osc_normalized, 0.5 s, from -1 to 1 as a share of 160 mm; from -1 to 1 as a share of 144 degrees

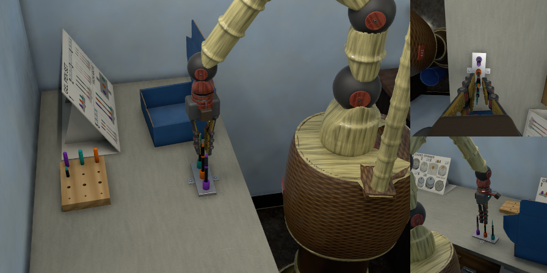R 453 -1 134, 0 0 -100, 95 32 0, 17. Base. Camera 367 1310 1193, 5 -79 -61, -100 -6 0

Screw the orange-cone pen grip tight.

[0.000, -0.004, -0.004, -0.001, 0.000, -0.006, 0.88, 0.000, 0.000, 0.000]
